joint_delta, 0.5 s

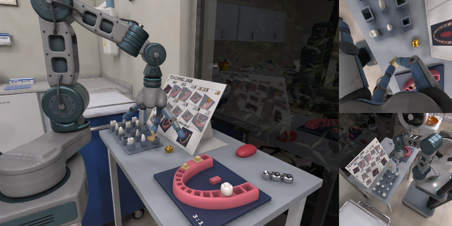R joints -52 69 -6 130 -6 59 50, 411 77 111, -3 6 -100, 46 -88 -7, 160, tips 0 -126 136, 15 0 159, 0 126 136, -14 0 159. Torso joints 590. Base. Camera 142 -542 383, 46 83 -30, 87 -49 0

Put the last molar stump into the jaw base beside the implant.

R664486610378552520073500t500500500i488500495m500500500r512500495 B500500500
